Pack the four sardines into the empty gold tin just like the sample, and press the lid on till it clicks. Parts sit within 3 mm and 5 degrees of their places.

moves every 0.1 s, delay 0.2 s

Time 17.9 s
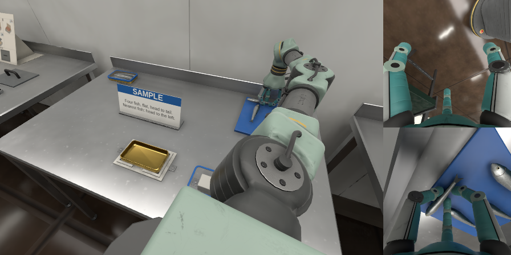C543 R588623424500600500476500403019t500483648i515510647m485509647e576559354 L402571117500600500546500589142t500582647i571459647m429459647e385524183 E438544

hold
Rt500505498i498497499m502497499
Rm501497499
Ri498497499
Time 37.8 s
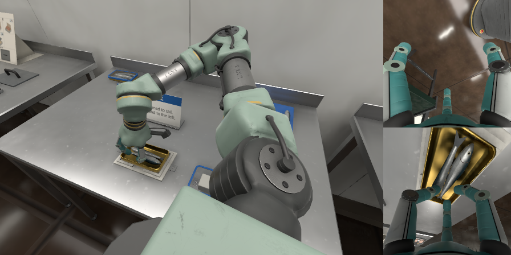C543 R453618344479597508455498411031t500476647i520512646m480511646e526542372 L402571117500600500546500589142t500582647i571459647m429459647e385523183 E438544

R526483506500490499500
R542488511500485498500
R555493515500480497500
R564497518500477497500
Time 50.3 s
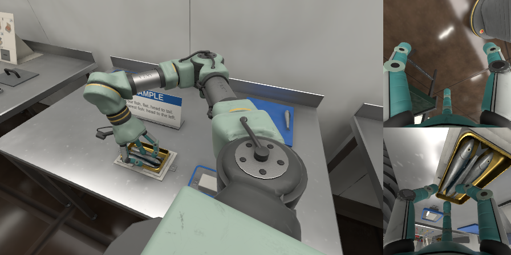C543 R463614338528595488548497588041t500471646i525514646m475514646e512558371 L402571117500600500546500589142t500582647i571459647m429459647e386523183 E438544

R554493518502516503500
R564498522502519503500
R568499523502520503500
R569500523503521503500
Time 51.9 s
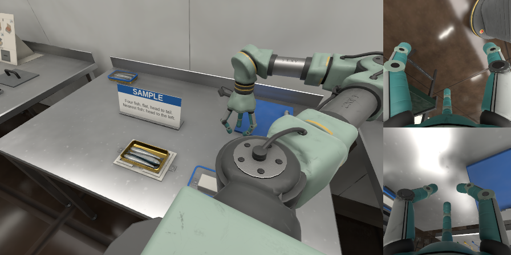C543 R545612368503599487598499518044t500470646i526515647m474515647e596545334 L402571117500600500546500589142t500582647i571459647m429459647e385524183 E438544

R568499522505521500500e513500475
R568499522505521499500e510502480
R568499522504521499500e507501485
R568500522504520499500e504503492
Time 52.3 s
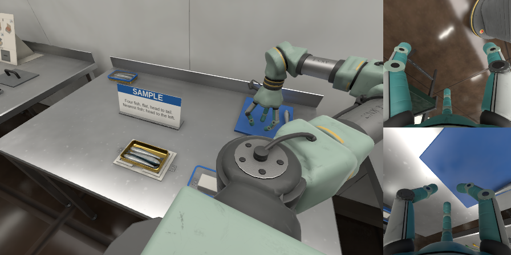C543 R570612378499600493599500490044t500470646i526515647m474515647e604545320 L401571117500600500546500589142t500582647i571459647m429459647e385524183 E438544

R566502521504519499500e502505496
R558509518504517499500
R547516515504514498500
R531515510503510498500
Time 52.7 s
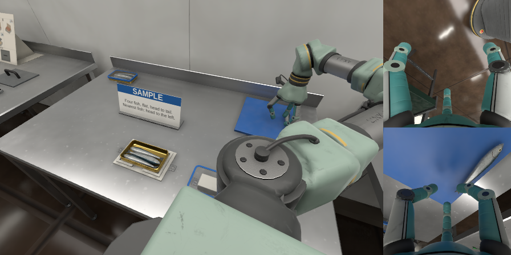C543 R590612385499600497595500470044t500470646i526515647m474515647e605546318 L401571117500600500546500589142t500582647i571459647m429459647e385523183 E438544

R518510506
hold
R503500500501501500500
hold
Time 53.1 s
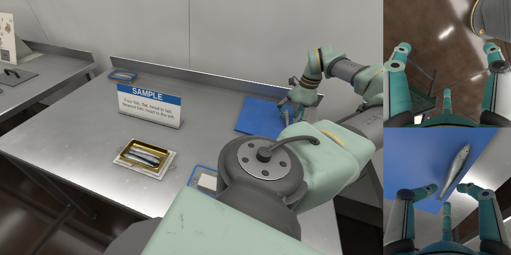C543 R601617388500600499591500459044t500470646i526515647m474515647e605549319 L401570117500600500546500589142t500582647i571459647m429459647e385523183 E438544

hold
hold
hold
hold
R499498498
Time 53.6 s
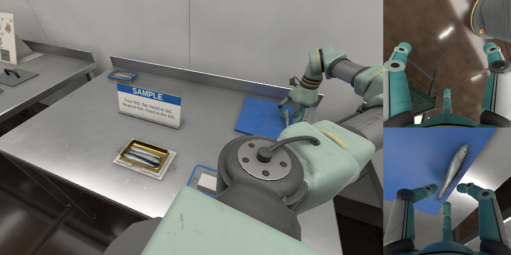C543 R601617389500600500591500459044t500470646i526515647m474515647e605549319 L401570117500600500546500589142t500582647i571459647m429459647e385523183 E438544

hold
hold
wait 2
R501504499
R500509499
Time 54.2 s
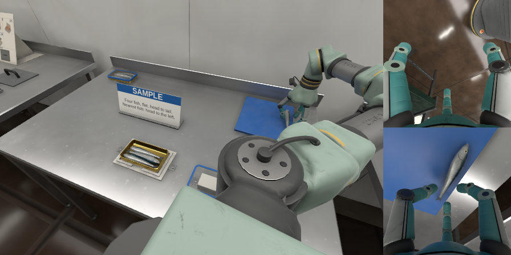C543 R601617388500600500591500459044t500470646i526515647m474515647e605549319 L401570117500600500546500589142t500582647i571459647m429459647e385523183 E438544

R500513499500501500500
R500513499
R501509499
hold
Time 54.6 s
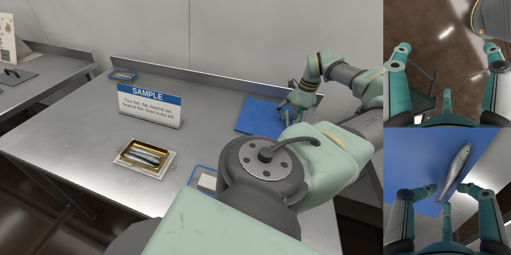C543 R601620388500600500591500458044t500470646i526515647m474515647e605551319 L401570117500600500546500589142t500582647i571459647m429459647e385523183 E438544

hold
hold
Rt500503501i497498500m504498500
Rt500511501i490494500m511494500
Rt500511500i490494500m511494500
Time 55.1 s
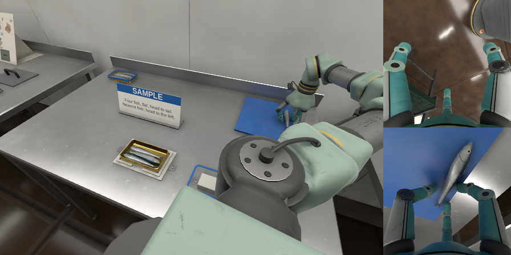C543 R601622388500600500591500458044t500470646i526515647m474515647e605552319 L401570117500600500546500589142t500582647i571459647m429459647e385523183 E438544

Rt500513500i489494500m511494500
Rt500503499i497498499m504498499
Rt500504498i495497497m505497497
Rt500504497
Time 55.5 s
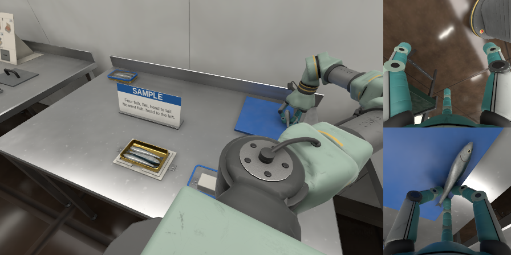C543 R601622388500600500591500458019t500483647i515509647m485509647e605552319 L401570117500600500546500589142t500582647i571459647m429459647e385523183 E438544

Rt500507498i495497498m504496498
Ri497497499
Ri498496499
Rt500505498
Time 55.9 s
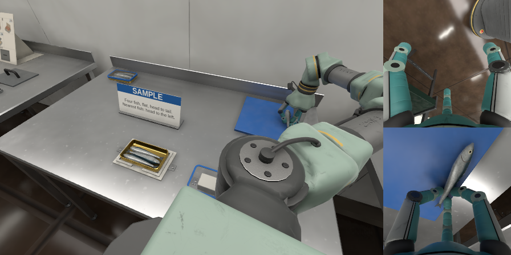C543 R601622388500600500591500458015t500484646i513509645m488508646e605552319 L401570117500600500546500589142t500582647i571459647m429459647e385523183 E438544

hold
R500498499
R499493499
R497487498500501500500
R489481496499504500500e501494498
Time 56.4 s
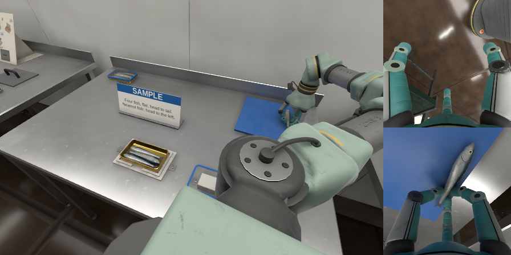C543 R601622388500600500591500458015t500484647i513509646m488508646e605552319 L401570117500600500546500589142t500582647i571459647m429459647e385523183 E438544

R479480494499507501500m501496499e501493498 Le499499500
R464484491498511501500e500496500
R452490488497515502500e499499502
R442493486497518502500t500506497i499495499e498505505
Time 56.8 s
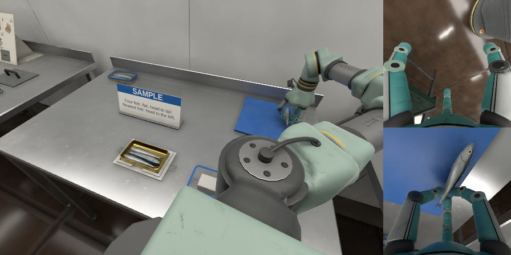C543 R597618388500600499589500455015t500484647i513509646m488508646e605551318 L401571117500600500546500589142t500582647i571459647m429459647e385524183 E438544

R438494485497520502500e498509507
R437494484497521502500e496511509
R436494483497521503500e494514512
R436495483497521504500e492517515
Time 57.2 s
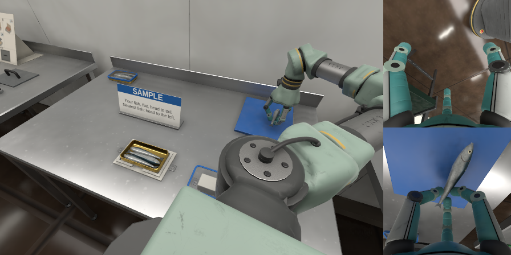C543 R580615383498600497579500438015t500483647i513508646m488508646e605551319 L401571117500600500546500589142t500582647i571459647m429459647e385524183 E438544

R435494484497521504500e490519518
R436495484497521504500
R435494484497521503500
R436494483497521504500
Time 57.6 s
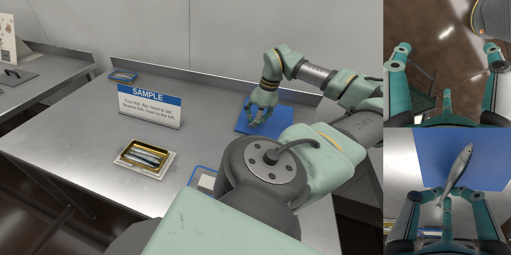C543 R557614378493600494561500421015t500483647i513508646m488508646e602557324 L401571117500600500546500589142t500582647i571459647m429459647e385524183 E438544

R436494483498521504500e479519528
R436495483498521504500e477520529
R436494484498521504500e473518532
R436494484499521504500e470515533
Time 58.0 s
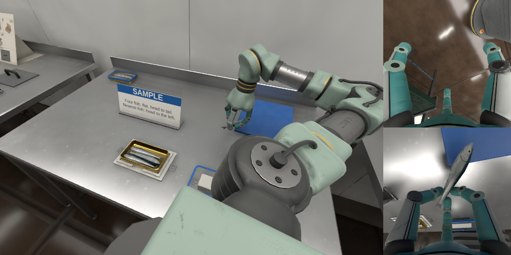C543 R535612372488599494540499408015t500483647i513508646m488508646e597562332 L402571117500600500546500589142t500582647i571459647m429459647e385524183 E438544

R436494484499521505500
R435494483499521505500
R436494483499521505500
R436494483499521504500
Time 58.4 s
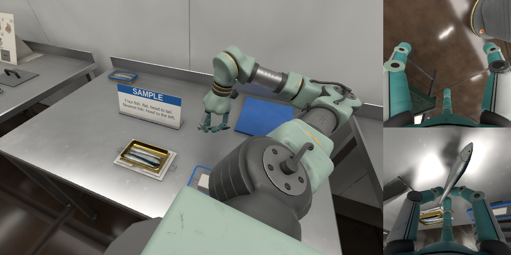C543 R510611366482598496514499401015t500483647i513508646m488508646e584568346 L402571117500600500546500589142t500582647i571459647m429459647e385524183 E438544

R436494483500521505500
R436494483500521505500
R436494483501521505500
R437496483501521505500
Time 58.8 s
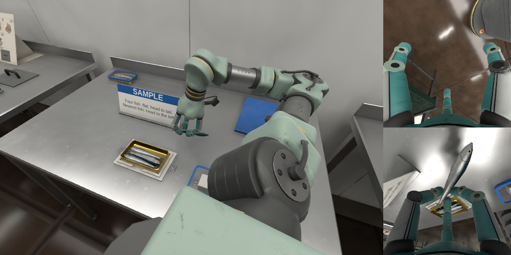C543 R491609361478597500493498400015t500483647i513508646m488508646e573564356 L402571117500600500546500589142t500582647i571459647m429459647e385524183 E438544

R439499484501520505500
R448506485500517504500
R458510488500514503500
R473510492500509502500
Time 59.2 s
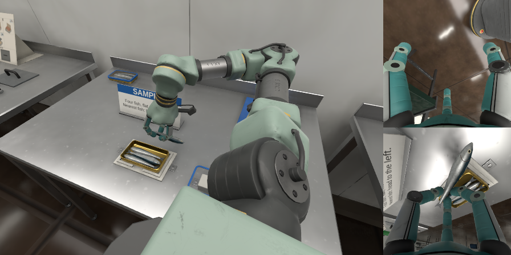C543 R469608356474596508469499405015t500483647i513508646m488508646e553549367 L402571117500600500546500589142t500582647i571459647m429459647e385524183 E438544

R484505496500506502500
hold
R499499499
hold
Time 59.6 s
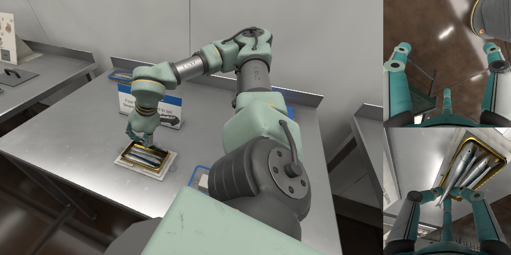C543 R458611353473596511457498410015t500483647i513508646m488508646e539543370 L402571117500600500546500589142t500582647i571459647m429459647e386524183 E438544

hold
hold
R501501500
R501503500
R501509500500501500500
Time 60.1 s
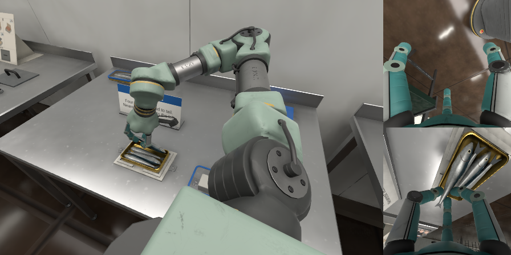C543 R457612353472595511456498410015t500483647i513508646m488508646e538543370 L402571117500600500546500589142t500582647i571459647m429459647e385524183 E438544

R501513499499501499500
R501513499499502499500
R500509499
R500504499
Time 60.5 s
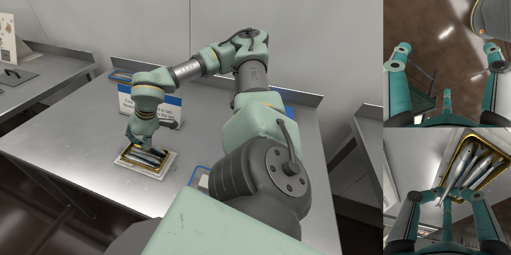C543 R457615353473596511455498411015t500483647i513508646m488508646e538544370 L402571117500600500546500589142t500582647i571459647m429459647e385524183 E438544

R501502499
hold
hold
hold
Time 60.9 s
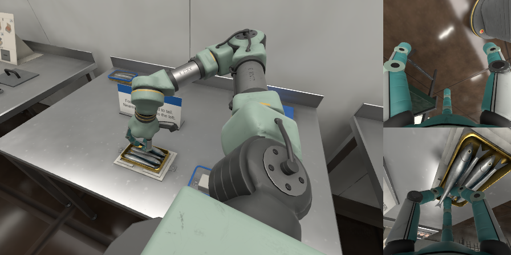C543 R457617353473596511454497411015t500483647i513508646m488508646e537544371 L402571117500600500546500589142t500582647i571459647m429459647e385524183 E438544

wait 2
Rt500503499i499498500m500498500
Rt500499500i499500500m501500500
Rt500499500i501501500m499501500
Rt500498500i503501500m497501500
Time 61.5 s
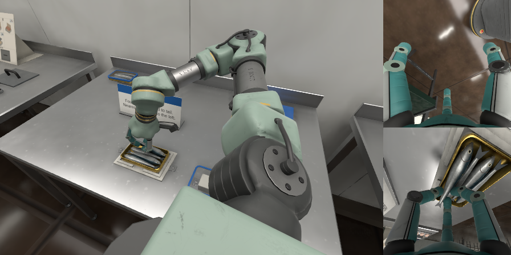C543 R457617353473596511454497411016t500483647i513508646m487508646e537544371 L402571117500600500546500589142t500582647i571459647m429459647e385524183 E438544

Rt500497500i504502500m496502500
Rt500495500i505502500m494503500
Ri504502500m495502500
hold
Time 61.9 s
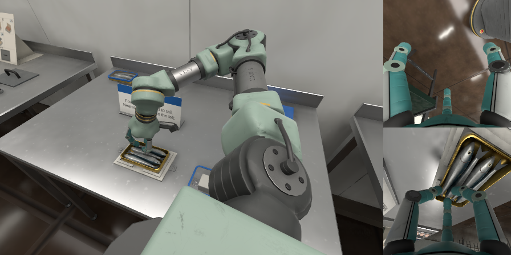C543 R457617353473596511454497411022t500479647i516510646m485510646e537544371 L402571117500600500546500589142t500582647i571459647m429459647e385524183 E438544

hold
hold
Ri501500500
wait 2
R500485500498500494500t500492499i508504500m492504500
R499472501495500487500t500484499i515509500m485509500
R498460501492499480500t500477500i520512501m479512501
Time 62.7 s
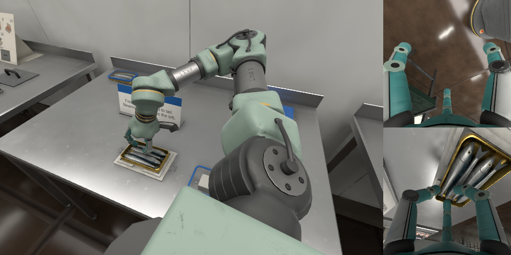C543 R457617353473596511454497411030t500476647i520511646m480511646e537544371 L402571117500600500546500589142t500582647i571459647m429459647e385524183 E438544

R498459500490499477500t500475500i523513500m477513500
R498469499492499483500t500474500i523514500m476514500
R499482498496500490500t500475500i524514500m476514500
Rt500474500i524514500m476514500
